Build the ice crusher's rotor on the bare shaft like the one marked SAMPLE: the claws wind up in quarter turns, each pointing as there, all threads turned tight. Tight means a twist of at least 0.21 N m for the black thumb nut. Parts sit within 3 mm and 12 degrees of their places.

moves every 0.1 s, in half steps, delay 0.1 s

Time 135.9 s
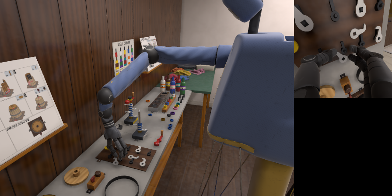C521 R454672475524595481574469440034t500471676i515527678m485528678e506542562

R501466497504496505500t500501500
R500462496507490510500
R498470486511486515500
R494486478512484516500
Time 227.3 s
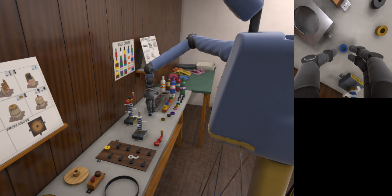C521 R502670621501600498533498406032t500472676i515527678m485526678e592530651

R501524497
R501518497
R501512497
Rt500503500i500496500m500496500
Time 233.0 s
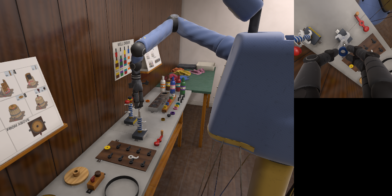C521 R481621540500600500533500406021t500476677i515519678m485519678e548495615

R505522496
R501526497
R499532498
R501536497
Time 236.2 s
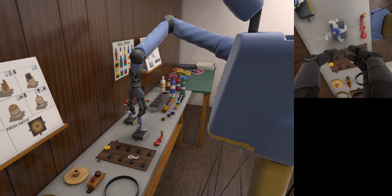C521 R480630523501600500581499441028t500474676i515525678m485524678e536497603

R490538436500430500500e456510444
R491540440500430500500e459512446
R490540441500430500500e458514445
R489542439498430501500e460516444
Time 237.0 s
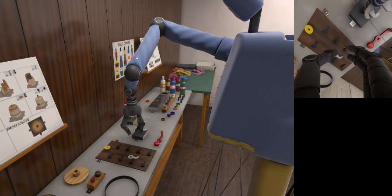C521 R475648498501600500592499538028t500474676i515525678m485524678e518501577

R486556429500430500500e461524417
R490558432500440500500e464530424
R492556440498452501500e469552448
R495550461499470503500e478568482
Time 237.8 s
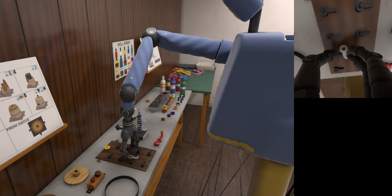C521 R471668479501600501552499586028t500474676i515525678m485524678e507516557

hold
hold
hold
hold
R501498502
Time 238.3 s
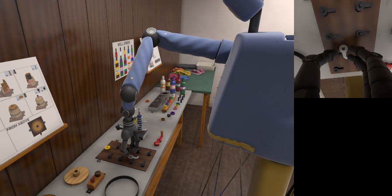C521 R471668479501600501552499586028t500474676i515525678m485524678e507516557

hold
R502498499
hold
hold
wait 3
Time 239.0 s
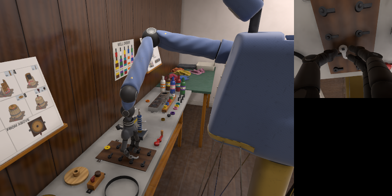C521 R471668479501600501552499586028t500474676i515525678m485524678e507516557

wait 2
R501484497
R500474496
R497480495
R499498494
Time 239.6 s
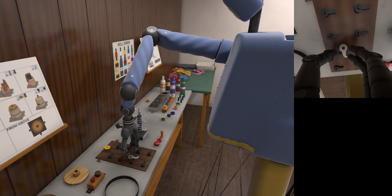C521 R471665479500600501552499586028t500474676i515525678m485524678e507514557

R500512496
R501520497
R502514499
hold
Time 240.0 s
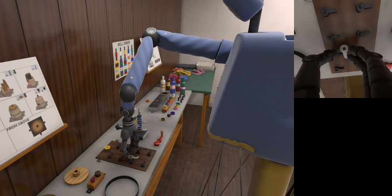C521 R471668478501600501552499586028t500474676i515525678m485524678e507516557

hold
hold
Rt500497502i500503502m500504502
Rt500481506i500519505m500519505
Rt500462506i500536505m500536505
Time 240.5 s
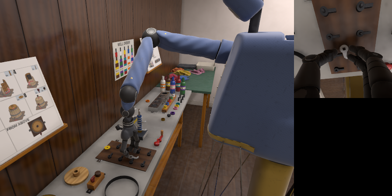C521 R471668478501600501552499586033t500472678i515527679m485527679e507516557

Rt500445500i500553500m500553500
Rt500456495i500548495m500548495
Rt500473494
Rt500488496
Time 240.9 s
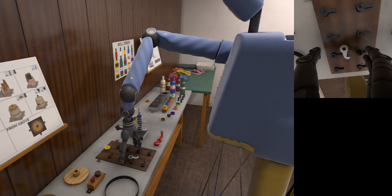C521 R471668478501600501552499586145t500416679i515583681m485583680e507516557

Rm500504499
hold
Rt500508500i500492500m500491500
Rt500512500i500488500m500488500
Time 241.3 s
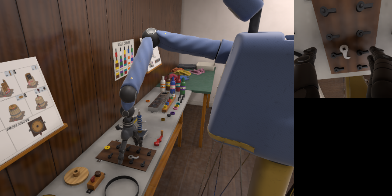C521 R471668478501600501552499586152t500408677i515590678m485590678e507516557

Rt500511499i500489499m500489499
Rt500508499i500490499m500490499
Rt500506500i500489500m500489500
Rt500506500i500488500m500488500
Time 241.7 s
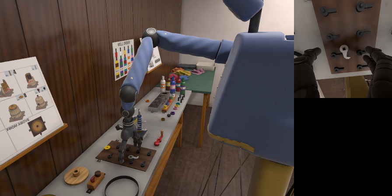C521 R471668478501600501552499586129t500423677i515574678m485574678e507516557

Rt500506500i500488500m500487500
Rt500507500i500488500m500488500
Rt500508500i500488500m500488500
Rt500508500i500488500m500488500
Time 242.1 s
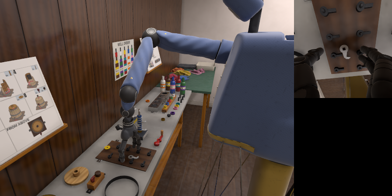C521 R471668478501600501552499586106t500431677i515559678m485559678e507516557

Rt500509500i500488499m500488498
Rt500509500i500488493m500488492
Rt500510500i500488488m500488487
Rt500510499i500488484m500488485
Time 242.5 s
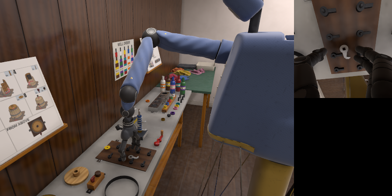C521 R471668478501600501552499586078t500442677i515543674m485542673e507516557

Rt500510499i500489489m500489490
Rt500511491i500490494m500490495
Rt500512486i500492499m500492499
Rt500512484i500494499
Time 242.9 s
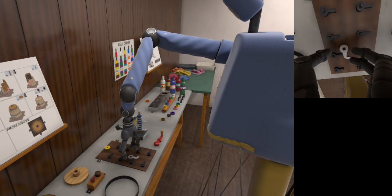C521 R471668478501600501552499586050t500456672i515529660m485529660e507516557

Rt500511490m500497500
Rt500508496
Rt500506499
Rt500505500
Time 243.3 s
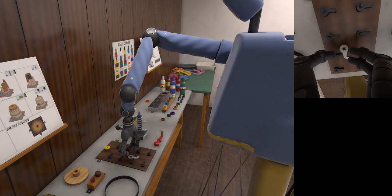C521 R471668478501600501552499586033t500469659i515525660m485525660e507516557

Rt500498501i500498500m500498499
Rt500502500i500500501m500500499
Ri500500501m500501500
Ri500501500m500501500
hold
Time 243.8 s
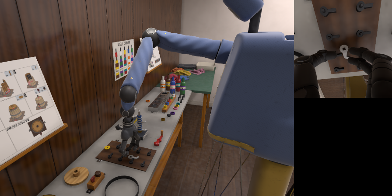C521 R471668478501600501552499586029t500473659i515525661m485525660e507516557

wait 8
R500518500
R500538500e493554508
R502542499e493570514
R502532499e496554511
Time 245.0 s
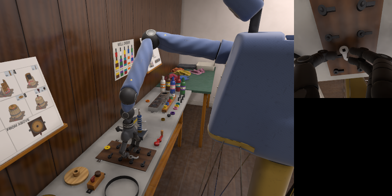C521 R471672478501600501552499586029t500473659i515525660m485525660e506520557

R502526499e497534504
R501520497e496524497
R501512497e497516495
Re499506498
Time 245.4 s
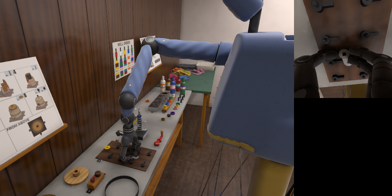C521 R471679479501600501552499585029t500473659i515525660m485525660e505528558

R502500499500500500500
Rt500504500i500496500m500497501
Ri500495500m500496501
Rt500504500i500495500m500496500
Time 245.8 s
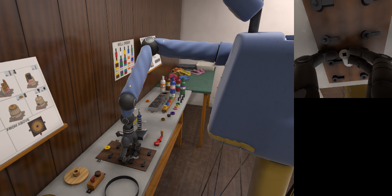C521 R471679478501600501552498585027t500474658i515524660m485524660e505529558

Rt500503500i500495500m500495500
Rt500499500i500499500m500499500
Rt500501499i500498499m500498499
Rt500502498i500498498m500498498
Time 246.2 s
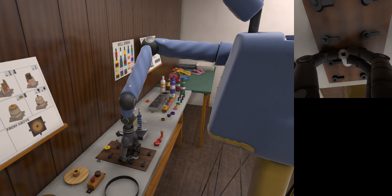C521 R471679479501600501552499585022t500476658i515520660m485521660e505528558

hold
Rt500503499i500497499m500497499
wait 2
R501490497i500496499
R501480497
R501474497
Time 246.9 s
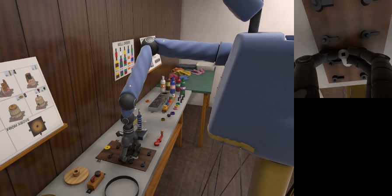C521 R471679479501600501552499585021t500477658i515521660m485521660e505528558

R502474499
R502466499
R501456502500504500500
R503440516500518500500
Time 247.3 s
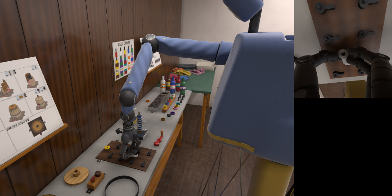C521 R471673478501600501552499585021t500477658i515520661m485520660e506524559

R508430536500534500500
R514424558500550500500
R517428574500562500500
R518434576500570500500
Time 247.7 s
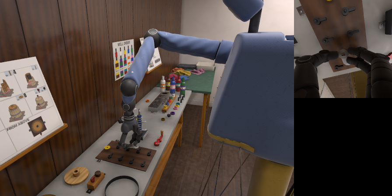C521 R472660485500600501569499572021t500477658i515520661m485520660e511517569

R517442574499572498500
R515448570501572497500e543482573
R515450568502570499500
R515448568502570499500
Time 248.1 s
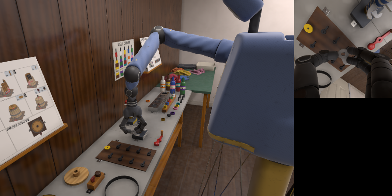C521 R476647502501600499596499528021t500477658i515520661m485520660e520513588

R516448572500572500500
R518446576500572500500
R518444580502570499500
R517444578502560499500e559474560
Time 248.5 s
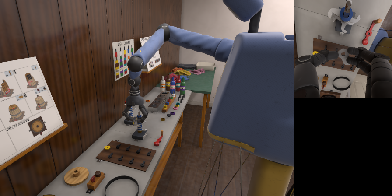C521 R479637517500600499597500477021t500477658i515520661m485520660e532510603

R514446573502548499500e557454546
R512458554502530499500e548438526
R508472536502514499500e530458512
R505486515e515484508
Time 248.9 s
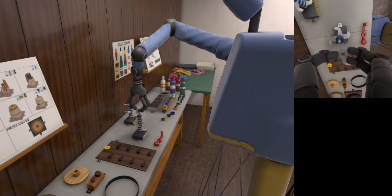C521 R482626533500600499583500444021t500477658i515520661m485520660e544500613

Re504500505
R500498500
hold
hold
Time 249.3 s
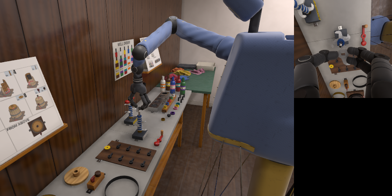C521 R483625535500600500582500443021t500477658i515520661m485520660e546498614

hold
hold
R500498496500502500500
hold
R502498499
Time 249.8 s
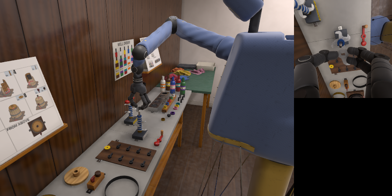C521 R483625535500600500582500443021t500477658i515520661m485520660e546498614

R502500513496502500500
R501504526490504502500
R503508525492504502500
R502512514
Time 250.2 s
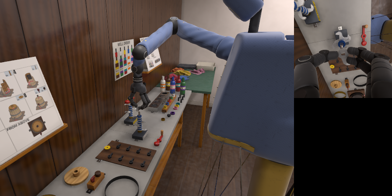C521 R483625538500600496581498441021t500477658i515520661m485520660e549500618

R500514500
R499518494500500500500
R500522496
R501526497e495518503
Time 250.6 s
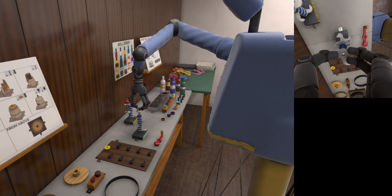C521 R483629540500600495580497441021t500477658i515520661m485520660e550503620

R502524499e494518501
R501520497e496514502
R501520497
R501524497
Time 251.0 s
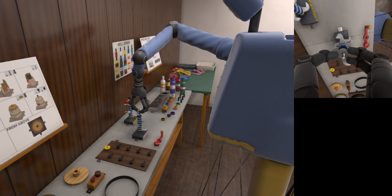C521 R483634540500600495580497440021t500477658i515520661m485520660e549506620

R501522497i500496497
R501518497
R500510496
hold
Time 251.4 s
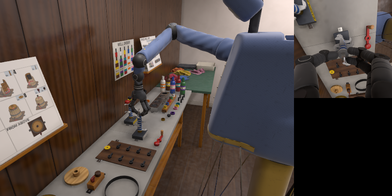C521 R483639540500600495580497440021t500477658i515520660m485520660e547509620

hold
hold
hold
hold
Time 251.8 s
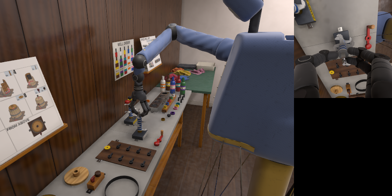C521 R483640540500600495580497440021t500477658i515520660m485520660e547510620

hold
R500496496
hold
hold
Ri500497499m500499500
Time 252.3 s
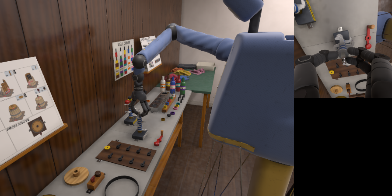C521 R483640540500600495580497440021t500476658i515520660m485520660e547510620

Rt500501500i500499500
Rt500499500i500501500m500501500
Rt500498500i500502500m500502500
Rt500496500i500504500m500504500
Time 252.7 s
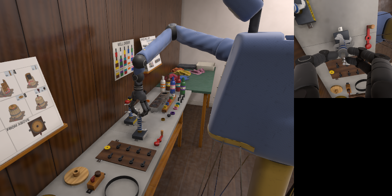C521 R483640540500600495580497441022t500476658i515521660m485520660e547509620

Rt500496500i500506500m500506500
Rt500497500
hold
hold
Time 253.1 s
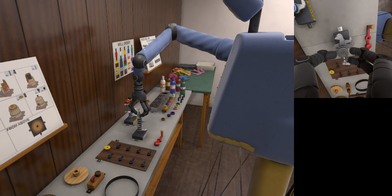C521 R483640540500600495580497441032t500472658i515527660m485526660e547509620

hold
R501496497t500499500i500501500m500501500
R505486502
R511472510
R524468528
R537476546
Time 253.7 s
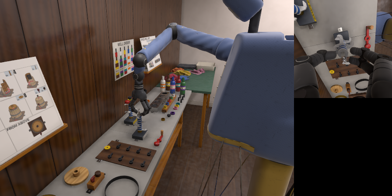C521 R484637541500600495580497441034t500471658i515528660m485527660e549508621

R550494565e566494551
R559512574500498500500e572504554
R565530582502496499500e576516557
R569542585503496496500e576528557
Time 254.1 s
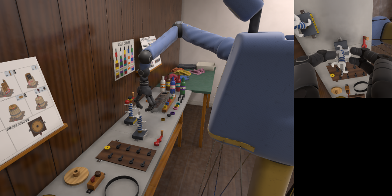C521 R493636554499600495581498441034t500471658i515528660m485528660e562506631

R571550586503494496500e576532553
R571552584504492498500e577532550
R571554584504492498500e577534546
R571556584504494498500e578534543
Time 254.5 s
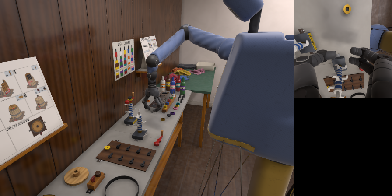C521 R508646572501600496583497445034t500471658i515528660m485528660e578512642

R568558583504494498500e579536540
R565558578
R556556567504496498500e574562536
R543550553e566566531
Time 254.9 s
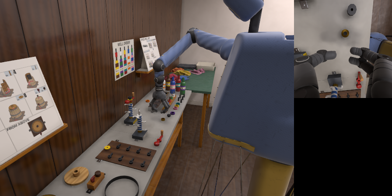C521 R522659590502600497585497448034t500471658i515528660m485528660e594519650

R527544529
R512534512
R502520499
hold
